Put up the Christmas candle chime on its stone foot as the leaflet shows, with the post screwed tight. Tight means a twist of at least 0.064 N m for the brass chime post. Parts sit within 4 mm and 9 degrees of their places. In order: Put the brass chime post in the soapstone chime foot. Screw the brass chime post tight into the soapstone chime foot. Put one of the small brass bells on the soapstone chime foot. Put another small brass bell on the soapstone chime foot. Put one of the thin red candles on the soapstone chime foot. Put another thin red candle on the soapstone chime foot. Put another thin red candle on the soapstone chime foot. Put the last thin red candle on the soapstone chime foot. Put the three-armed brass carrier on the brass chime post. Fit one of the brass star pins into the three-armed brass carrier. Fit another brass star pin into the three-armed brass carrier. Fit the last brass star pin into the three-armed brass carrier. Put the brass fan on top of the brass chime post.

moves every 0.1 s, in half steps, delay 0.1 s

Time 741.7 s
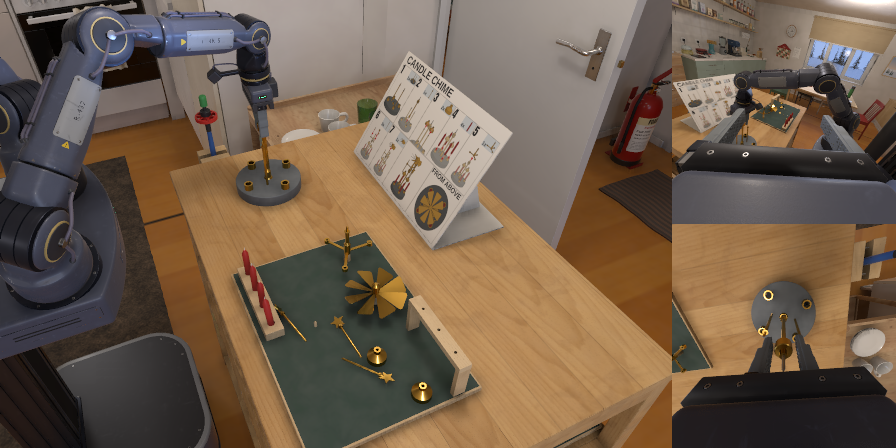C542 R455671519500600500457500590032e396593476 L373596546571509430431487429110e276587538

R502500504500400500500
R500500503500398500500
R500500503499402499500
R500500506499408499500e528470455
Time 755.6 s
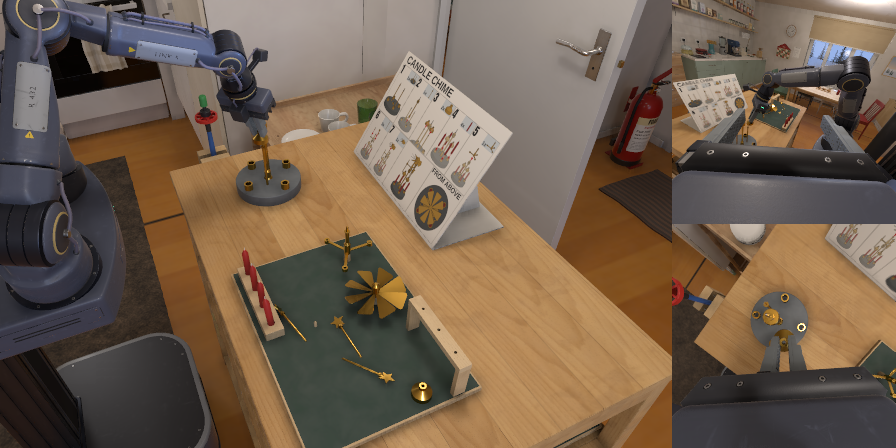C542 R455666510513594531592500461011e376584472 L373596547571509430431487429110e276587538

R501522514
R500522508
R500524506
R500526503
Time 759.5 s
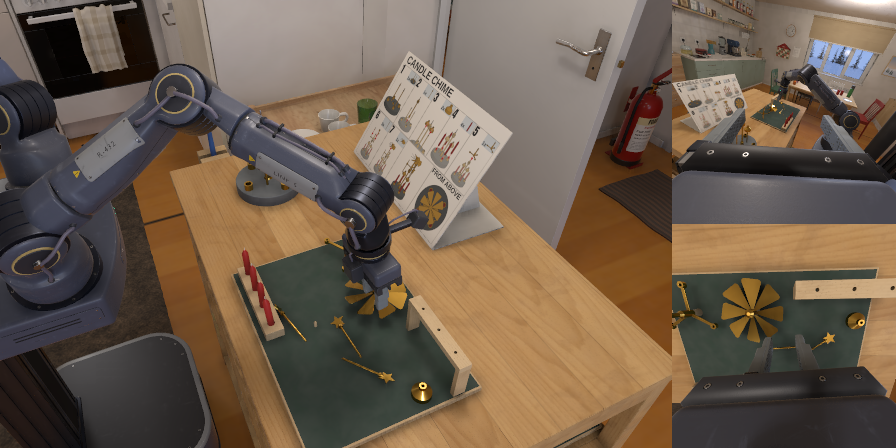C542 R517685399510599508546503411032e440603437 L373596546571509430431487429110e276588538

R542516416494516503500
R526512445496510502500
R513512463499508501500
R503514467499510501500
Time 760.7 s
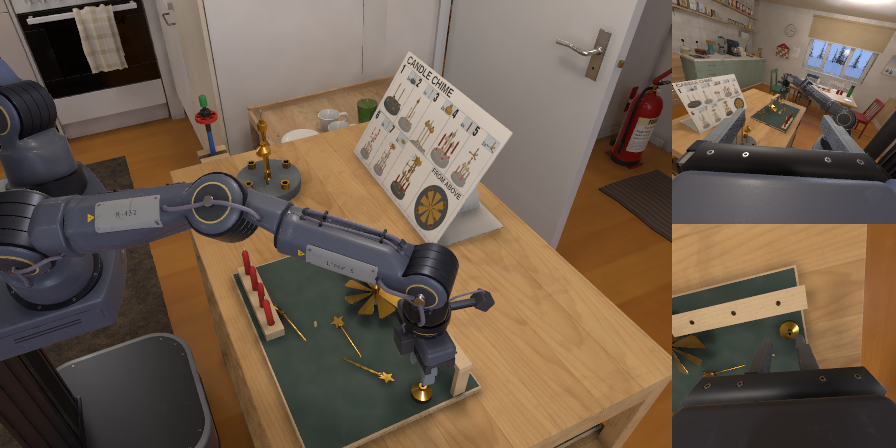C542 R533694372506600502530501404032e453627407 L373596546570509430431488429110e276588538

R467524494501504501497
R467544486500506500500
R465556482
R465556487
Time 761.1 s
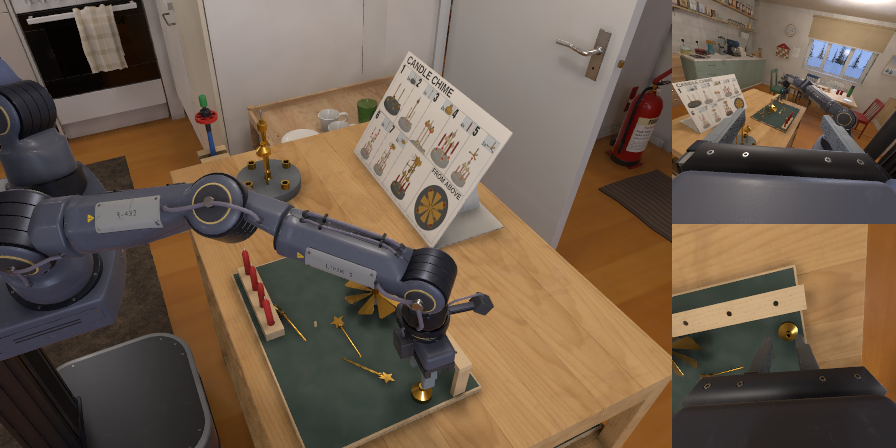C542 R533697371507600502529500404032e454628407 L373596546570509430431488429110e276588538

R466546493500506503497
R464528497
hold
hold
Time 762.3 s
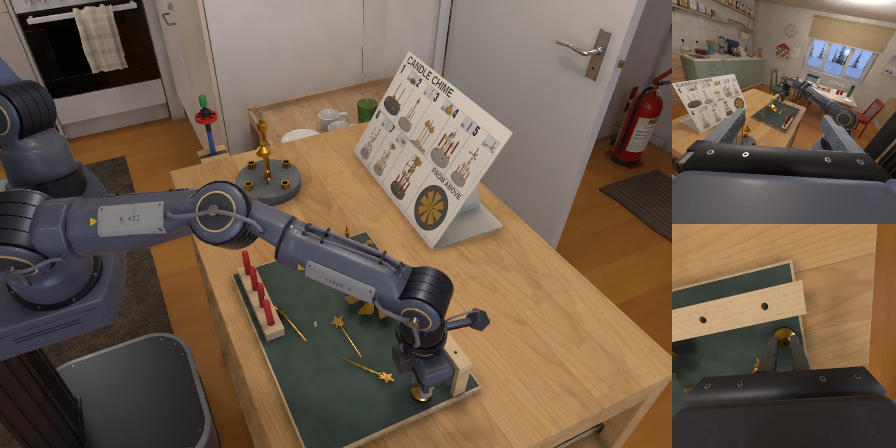C542 R533703370508600502530499405017e454631407 L373596546570509430431488429110e276588538

R462516495500508506497
hold
R460518496502506504497
hold
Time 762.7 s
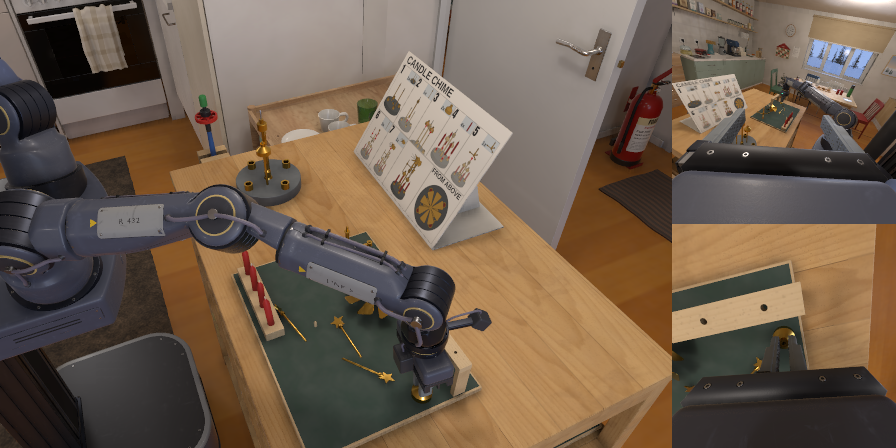C542 R533703369507600502529500404012e454632406 L373596546570509430431488429110e276588538

hold
R462518495 L496504516
hold
hold
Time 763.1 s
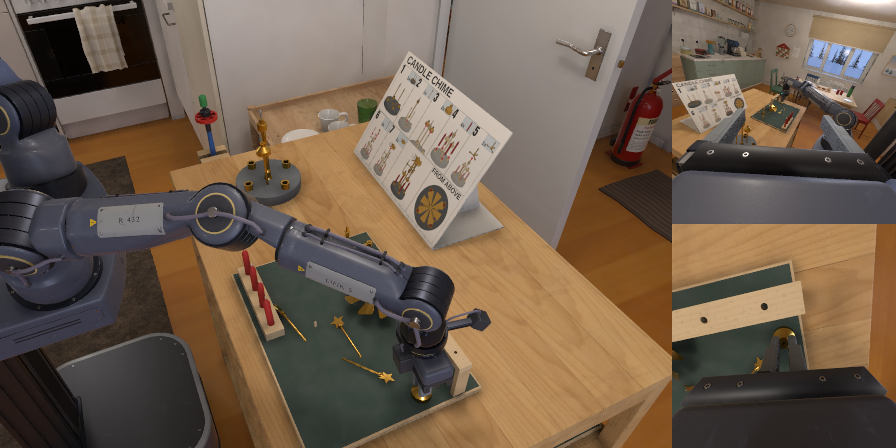C542 R533703369507600502529500404011e454631406 L373596546570509430431488429110e276588538

R462494500
R461474507500504506500
R460472520500500503500
R457486532499498501500e502512491
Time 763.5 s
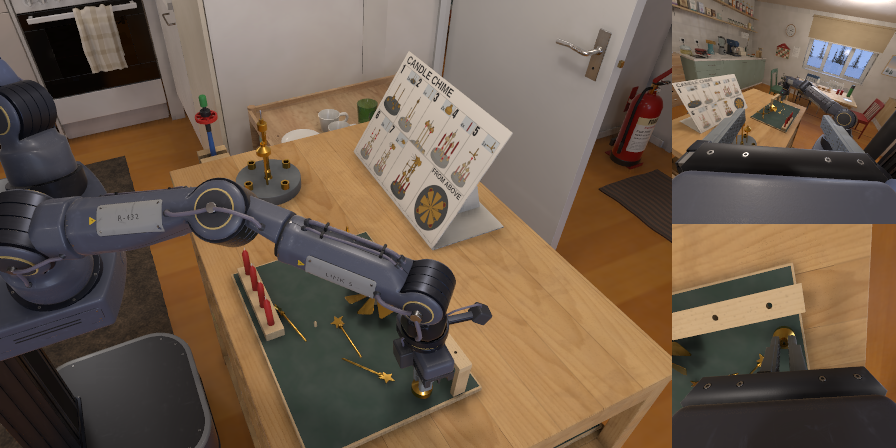C542 R533699371507600503530500405011e454628407 L373596546570509430431488429110e276588538

R459490539499496501500 L496506516
R465492538500496503500
R466484540500494503500
R456472566499490501500
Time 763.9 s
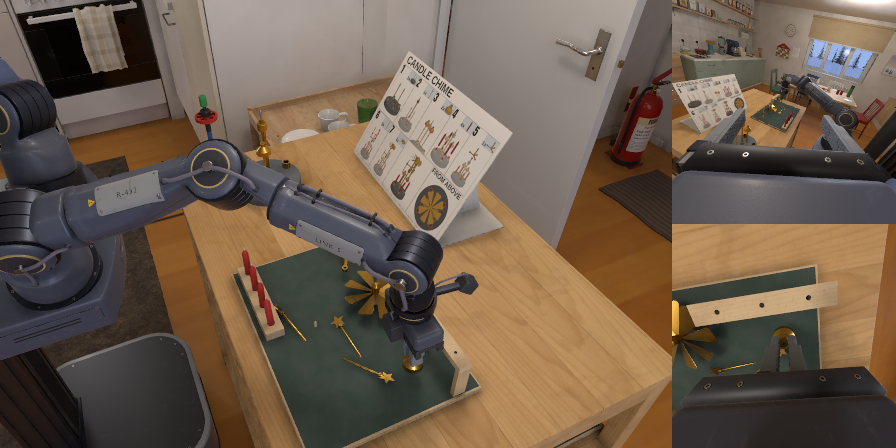C542 R529693380508600503536500407011e451618422 L373596546570509430431488429110e276588538

R447462593499484499500
R449450608499480499500
R449452608500480500500e479474532
R449454608500480500500
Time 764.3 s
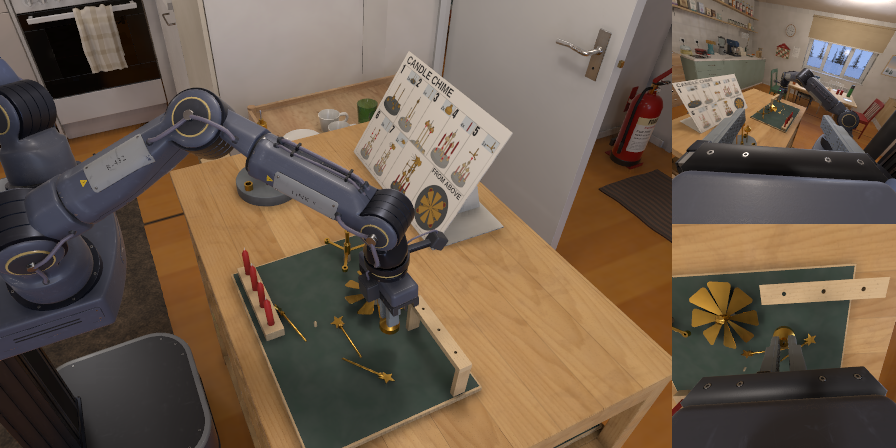C542 R520686396508600503545499411011e443606436 L373596546570509430431488429110e276588538

R448454607499480501500
R447452608499480501500
R448454607499482501500
R448456607500482503500
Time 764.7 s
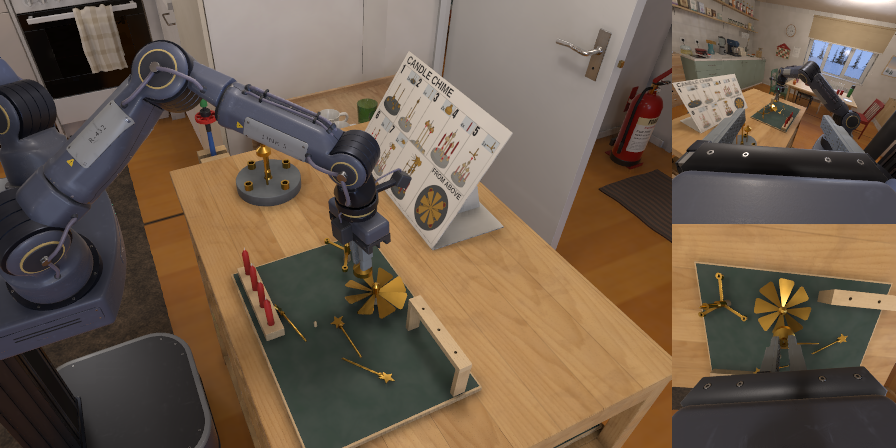C542 R507674421508600504560498420011e425593453 L373596547570509430431487429110e276587538

R448456607501480501500e474482511
R448458607500480500500
R447460608499480501500
R444466611499480501500
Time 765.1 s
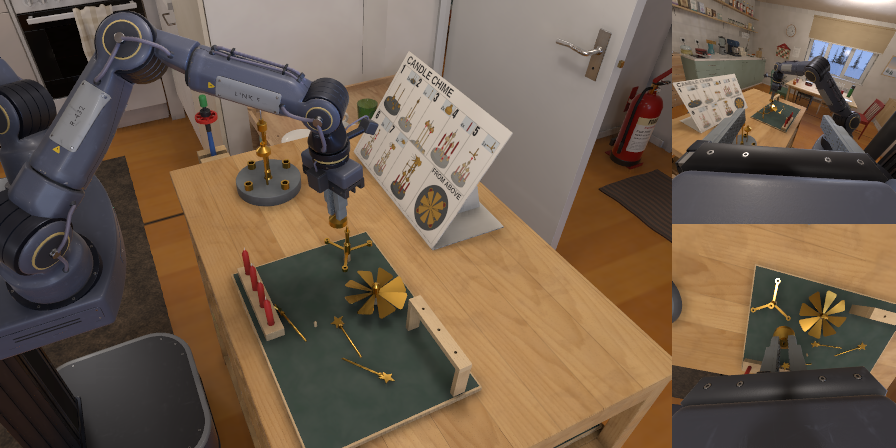C542 R498665441507600505569498428011e414589461 L373596547571509430431487429110e276587538

R447472608500480500500
R445476610501480501500
R444478614500480503500e482494505
R447478611499480501500e485498505
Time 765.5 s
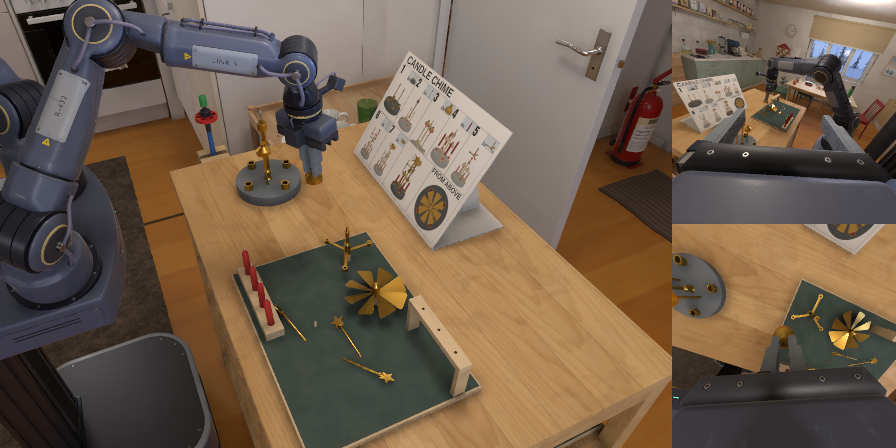C542 R484657468506600506581498441011e398587469 L373596547571509430431487429110e276587538

R447478611500480500500e486496501
R447478608500480500500e490494499
R447478608500480500500e493496499
R447478611501480501500e497496497
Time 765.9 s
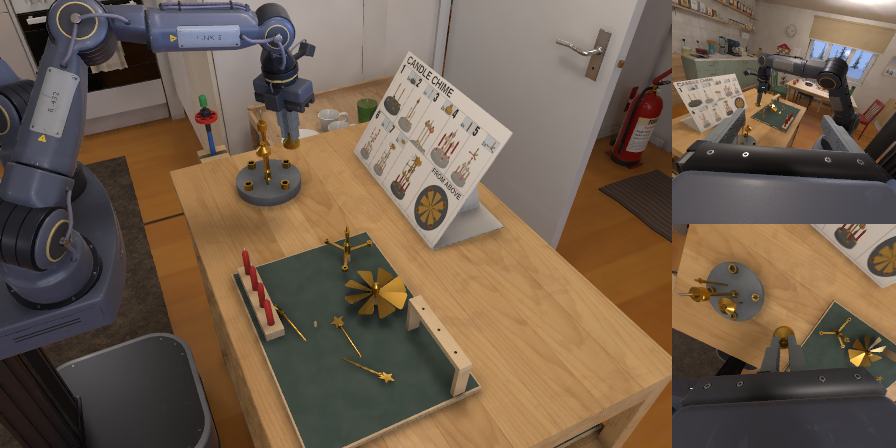C542 R474653489505600505588498453011e391588473 L373596547571509430431487429110e276587538

R447478614501480501500e501498499
R450476614500480500500
R451480610500480500500
R457492597500482500500
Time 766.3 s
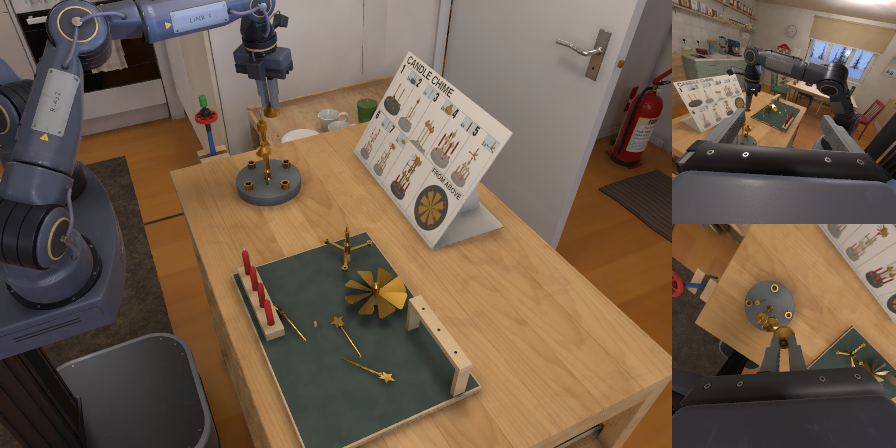C542 R462648513504600506594498467011e388593478 L373596547571509430431487429110e276587538

R468508579500486500500
R484532550500492500500
R497550524
R500558511e488486492
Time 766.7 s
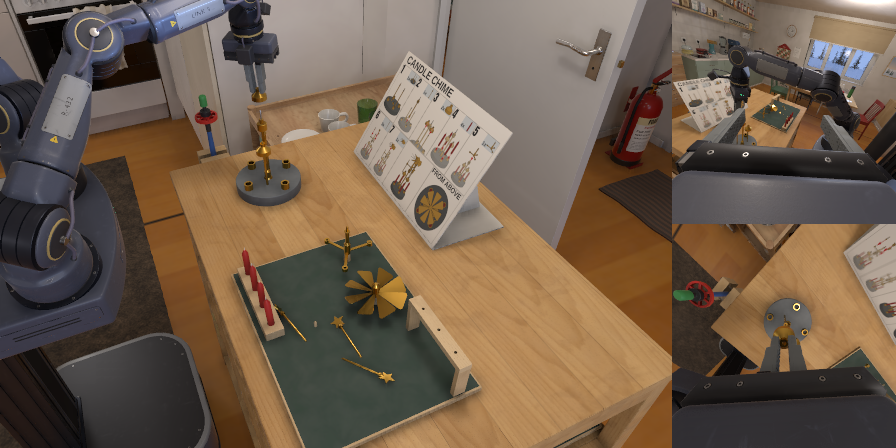C542 R454651529503600506597498477011e390599482 L373596547571509430431487429110e276587538

R500558506e488486495
R502554504e493486493
R502548504
R502526504
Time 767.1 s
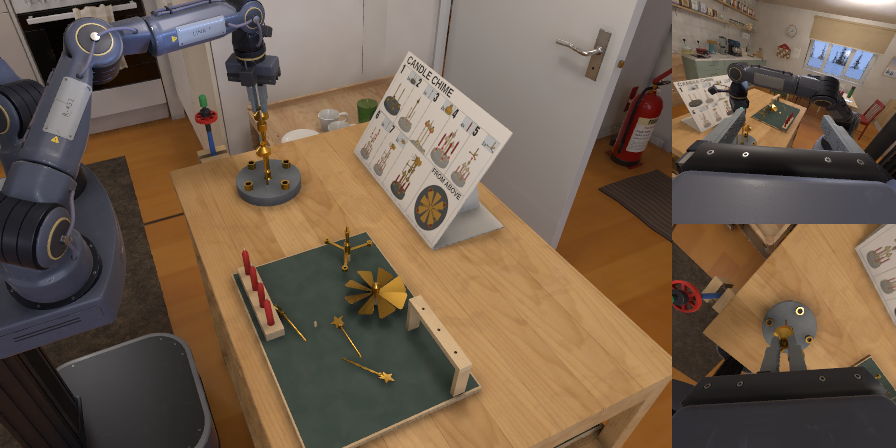C542 R454665529503600506597499477011e387604485 L373596547571509430431487429110e276587538

R502508504
hold
hold
R506496497
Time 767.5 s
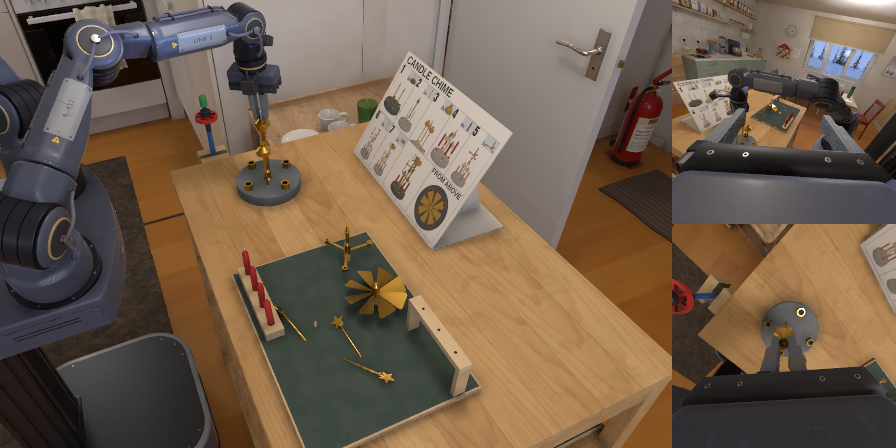C542 R454667529503600506597498477011e387604485 L373596547571509430431487429110e276587538

R508494488
R505496491
R503498500
hold
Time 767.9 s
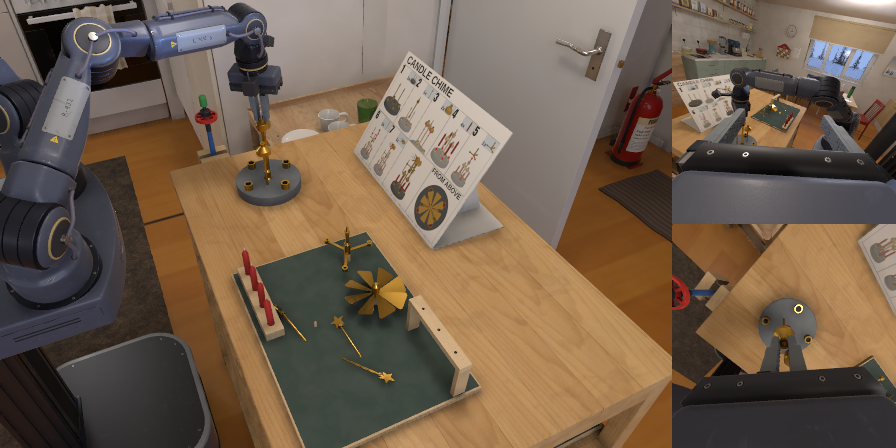C542 R455667527503600506597498477011e387603485 L373596547571509430431487429110e276587538

hold
R503512506
R503524506
R502530504
R502528504
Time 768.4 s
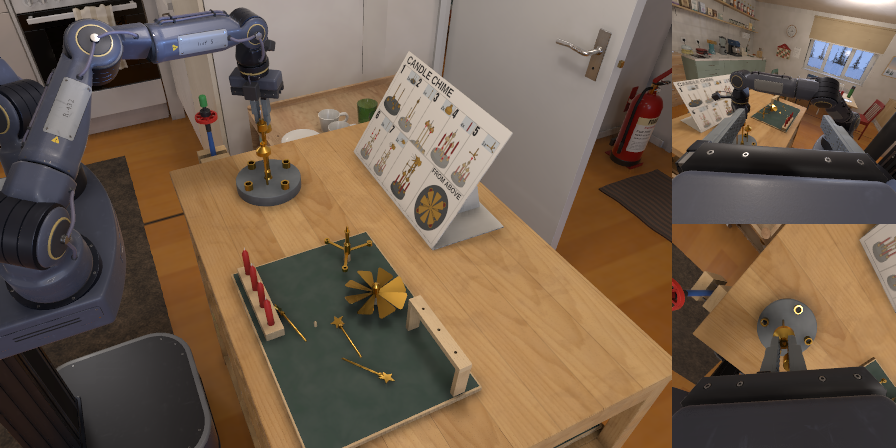C542 R455670527503600506597498477011e387604485 L373596547571509430431487429110e276587538

R500528506
R502526504
R503516506 L499502510
hold
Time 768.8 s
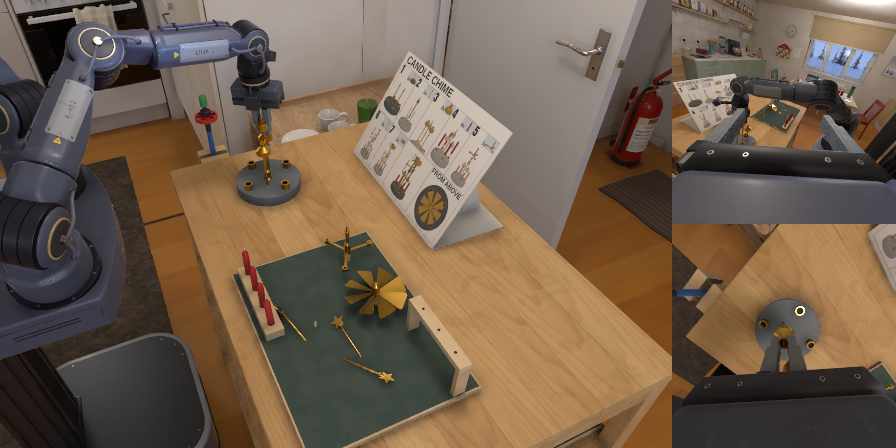C542 R455676527503600506597498477011e387606486 L373596547571509430431487429110e276587538

hold
hold
R500504506500500500511 L498502511
hold
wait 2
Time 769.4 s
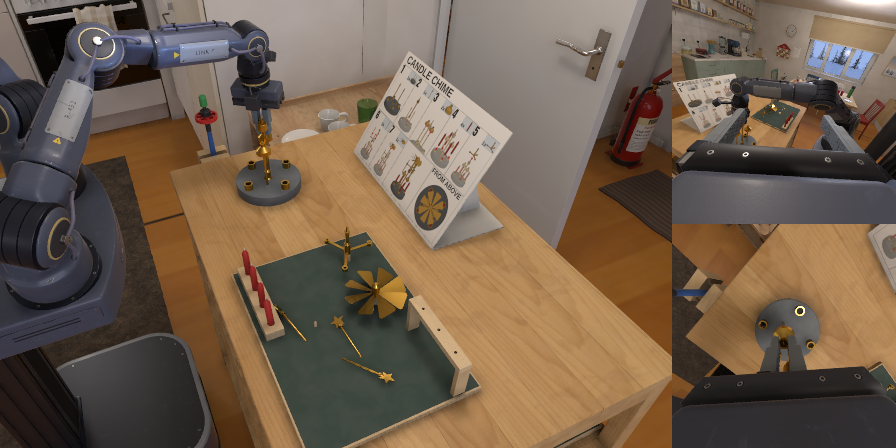C542 R455676527503600506597499477018e387605486 L373596546571509430431487429110e276587538

hold
R502498504
R502486504
R502464504
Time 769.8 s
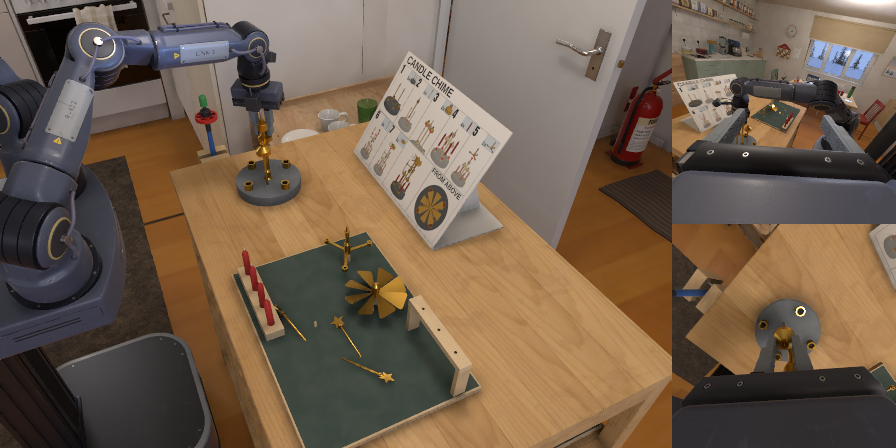C542 R455676527503600506597499477022e387606486 L373596547571509430431487429110e276587538

R500446500
R498436490e500446467
R495430479e494440462
R493424469e492432455
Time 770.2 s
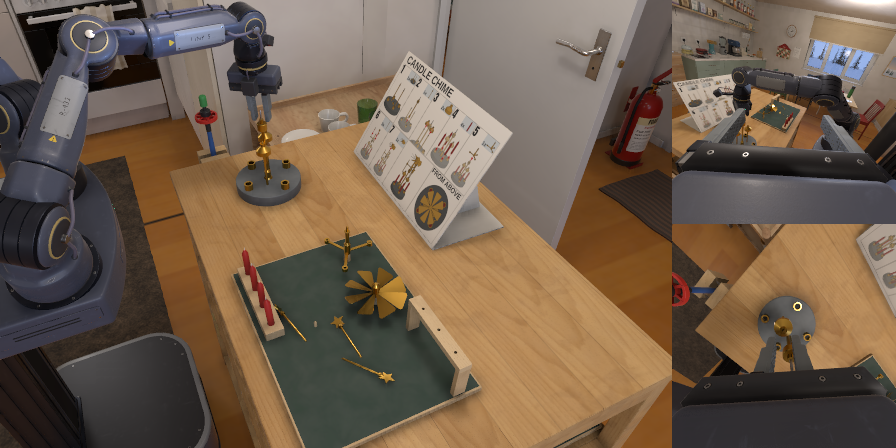C542 R455664525503600507597498477022e386601484 L373596547571509430431487429110e276587538

R492434452503496500500e486424447
R493458434506492500500
R495488417510488501500
R499518401513482501500
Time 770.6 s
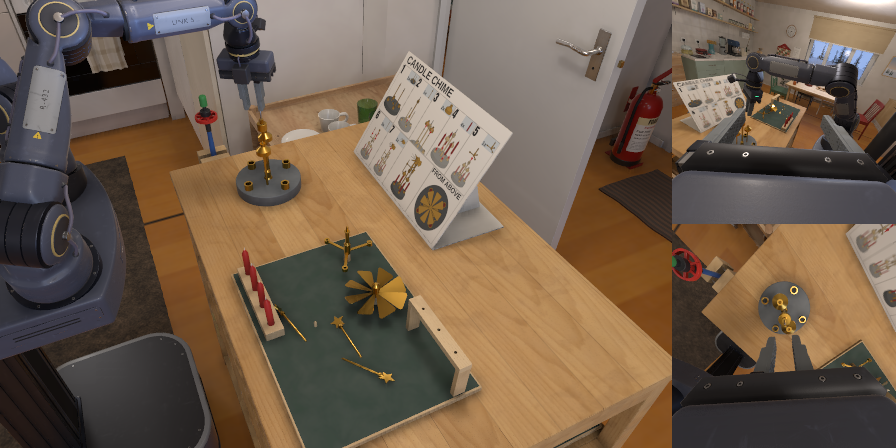C542 R453652512503599511598499481022e380590477 L373596547571509430431487429110e276587538

R500538391514480502500
R498544387514478502500e533432411
R497542391516478501508e546442409
R498544387516480501500
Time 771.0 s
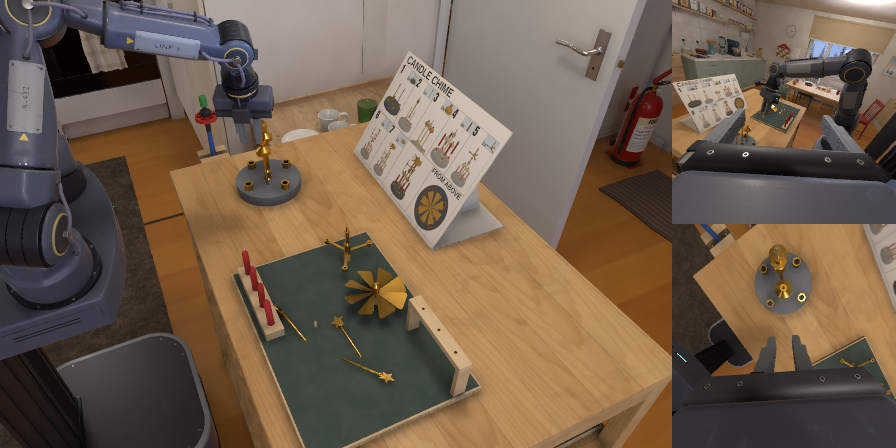C542 R453659488499597523600502497022e379577464 L373596546571509430431487429110e276587538

R498544387516480501500
R498542387516478501500
R497542388516478501500
R497542388516478501500e596492401
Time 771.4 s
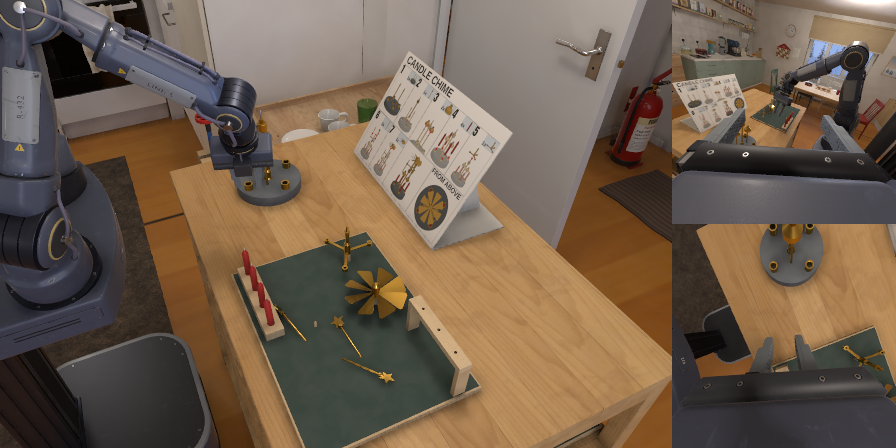C542 R454669462494594535599502513030e388569447 L373596546571509430431487429110e276587538

R495540393514478502500e597506412
R496536404514480502500e594518421
R496538428510486501500e589526441
R497542465504494501500
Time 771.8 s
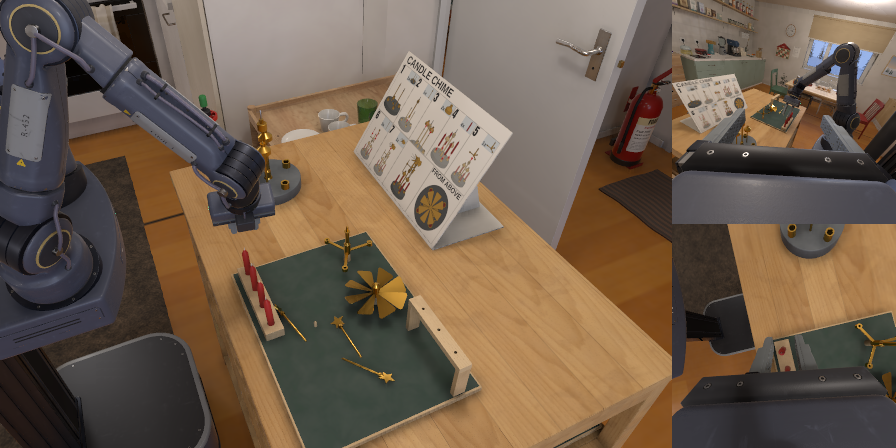C542 R453677439487589544596500528030e402568431 L373596546570509430431488429110e276587538

R497534492500498500500
R499516501
hold
hold
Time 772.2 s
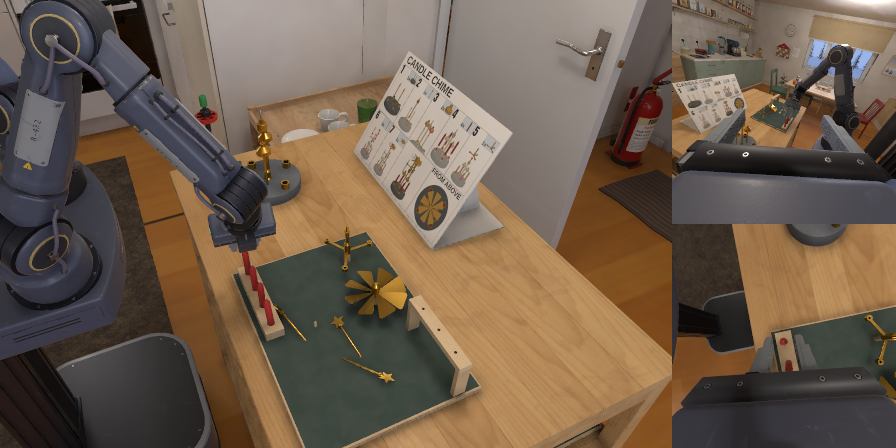C542 R453683436486588545596500530030e408570429 L373596546570509430431488429110e276587538

hold
R496516504499500501497
R495532506
R496536504
R497534503
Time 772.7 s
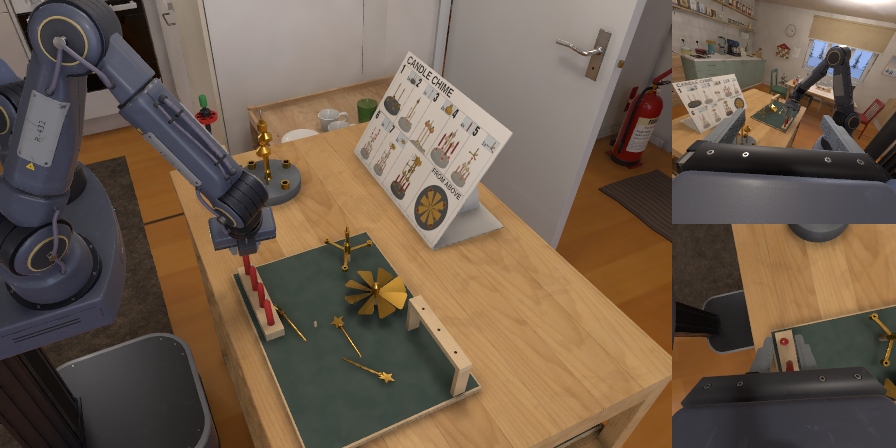C542 R453686437486588545596501530027e411572430 L373596546570509430431488429110e276587538

R497532503
R499528504
R497518503
R497506506500500500497
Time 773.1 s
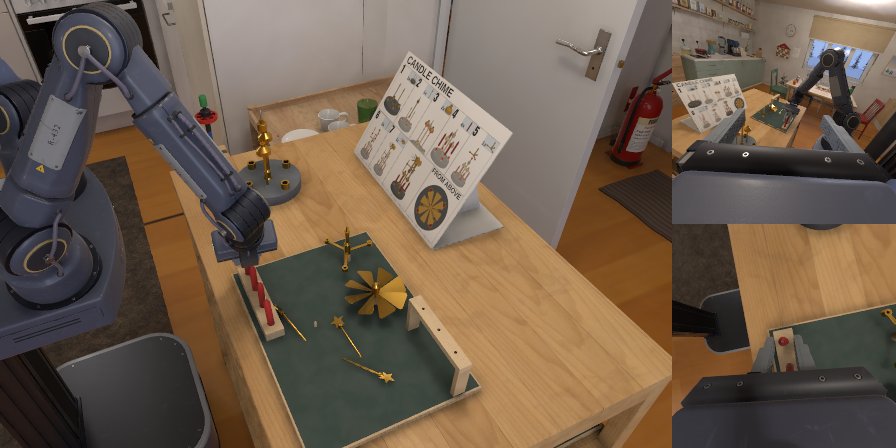C542 R453693436486588545596501529027e416575432 L373596546570509430431488429110e276587538

hold
hold
hold
hold
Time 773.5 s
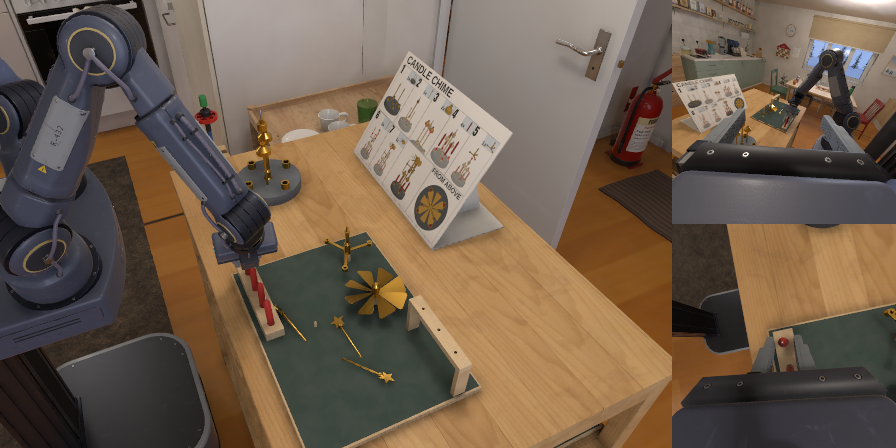C542 R453694437486588545596501529024e417576432 L373596546570509430431488429110e276587538

R497500503499500499497
hold
R499500504500500500497
R499500504
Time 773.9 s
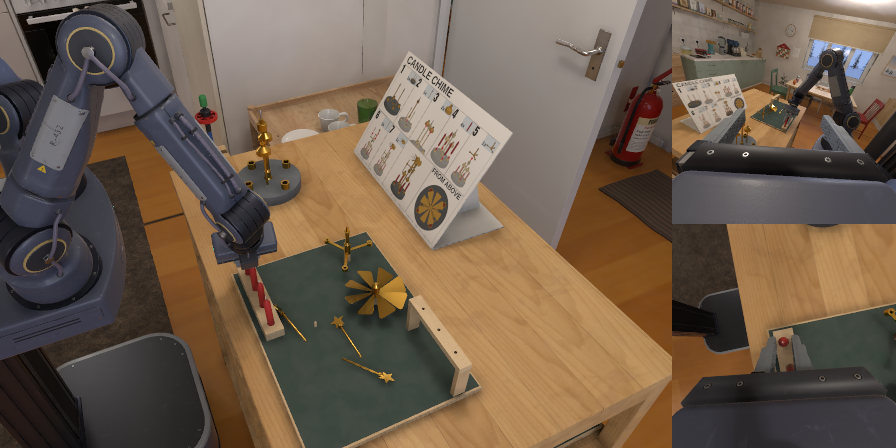C542 R453694436486589544596500529021e417575432 L373596546570509430431488429110e276587538

R499500504500500500497
hold
R497500503500500500497
hold
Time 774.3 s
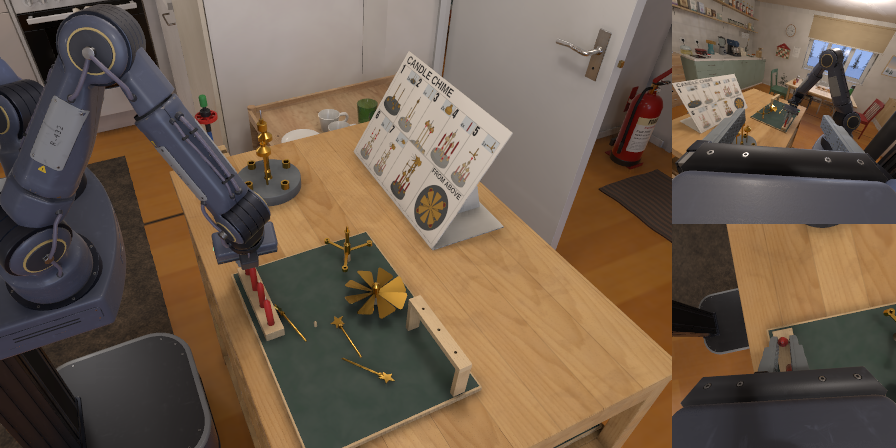C542 R453694436486588545596500529013e417575432 L373596546570509430431488429110e276587538

R499500504500500500497
hold
hold
hold
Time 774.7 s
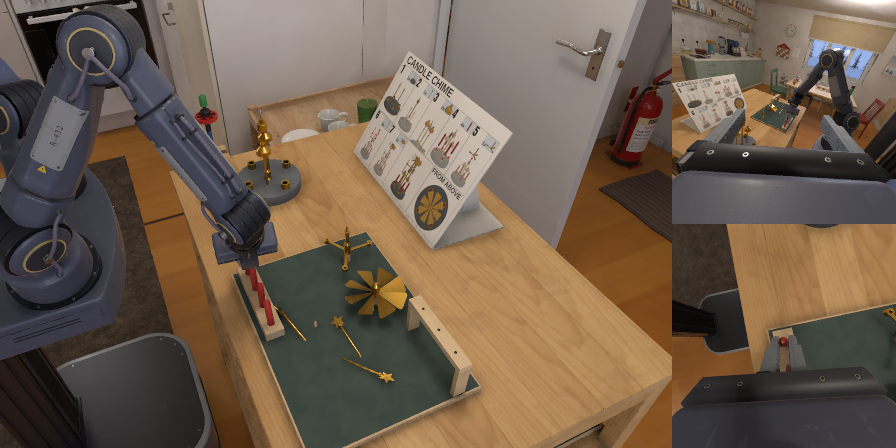C542 R453694436486588545596500529012e417575432 L373596546570509430431488429110e276587538

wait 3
R496502504
hold
hold
R496476504
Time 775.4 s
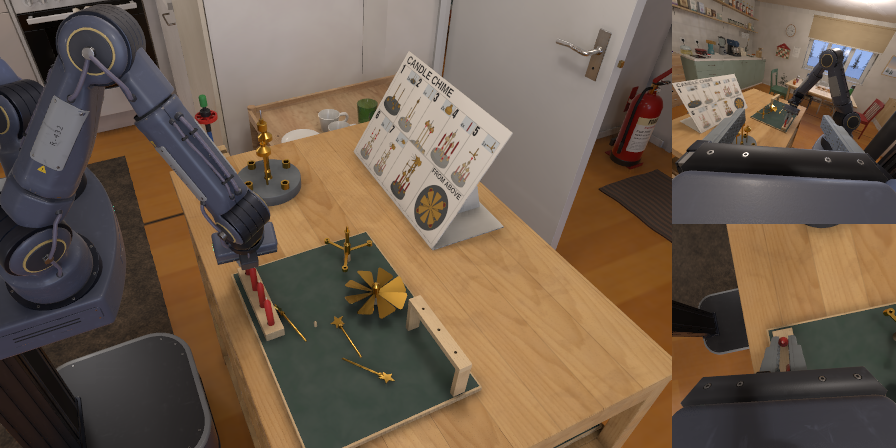C542 R453694436486588545596500529012e417575431 L373596546570509430431488429110e276587538

R499450510
R513442536500494500500e495496493
R530446565500488500500
R545456590499486501500 L498506517
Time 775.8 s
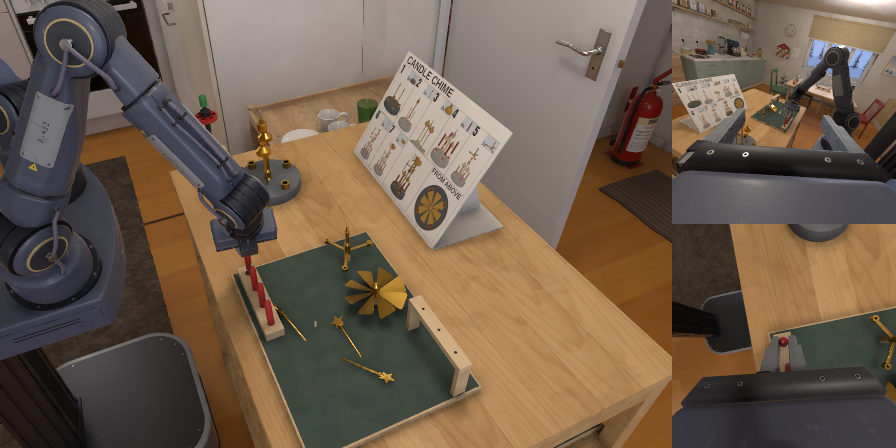C542 R454685439485588545595500531012e411572432 L373596546570509430431488429110e276587538

R551464601500484500500
R553466605500482500500
R553466608500482500500
R547470611500482500500e549546529
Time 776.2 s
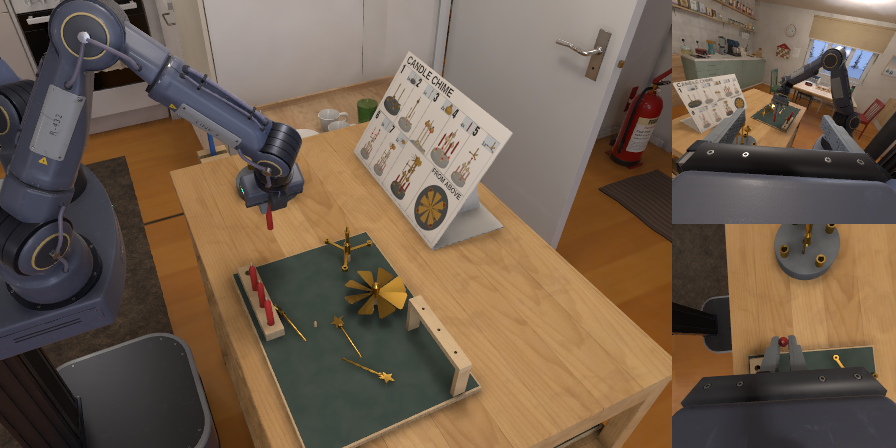C542 R465676460480588542591501542012e411576442 L373596546571509430431488429110e276587538

R539476612501482499500e549548526
R524488619501482499500e545548525
R507500620501482499500e541548524
R491512625501482499500e534548525
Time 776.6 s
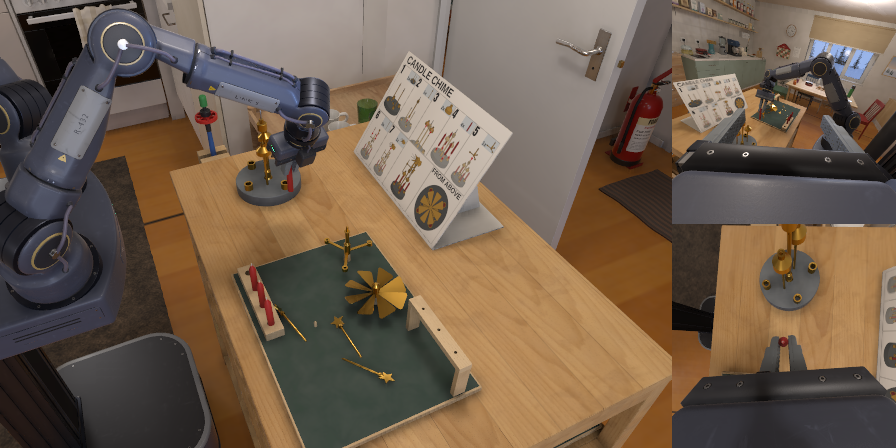C542 R473671484474589538584501555012e416585454 L373596547571509430431487429110e276587538

R481520621501484499500e528546523
R475522621503482500500e527550524
R477522617503482500500
R478522613501484499500
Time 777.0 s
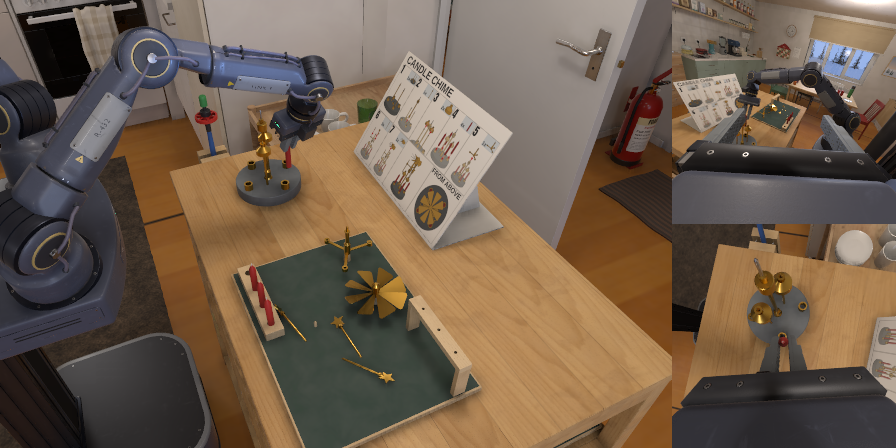C542 R470674511469588535575501566012e417598466 L373596547571509430431487429110e276588538

R483524601501486499500
R491530565
R500536530500498500500
R503522511
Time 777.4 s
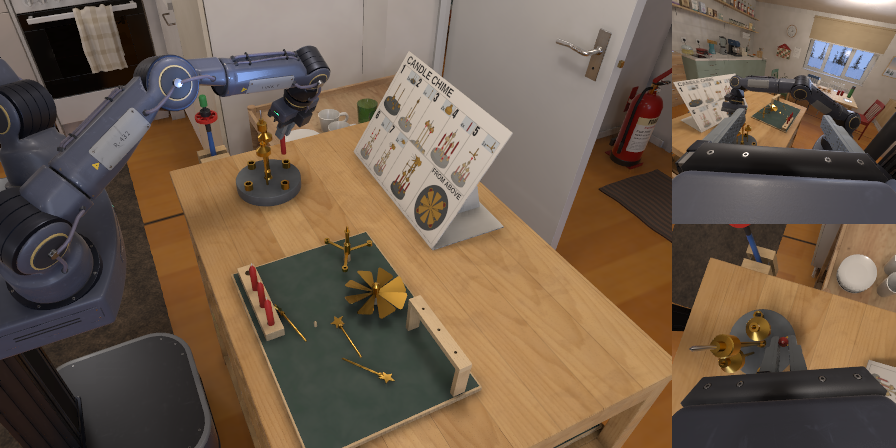C542 R465681531465588531568501573012e421615474 L373596547571509430431487429110e276587538

R503508506501500499500
hold
hold
hold
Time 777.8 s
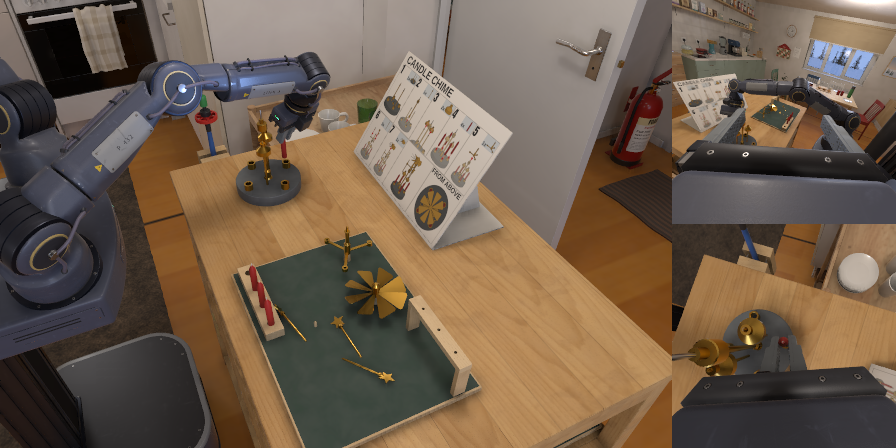C542 R465683532465588532568500573012e421615474 L373596547571509430431487429110e276588538

hold
R504502501
hold
hold
hold
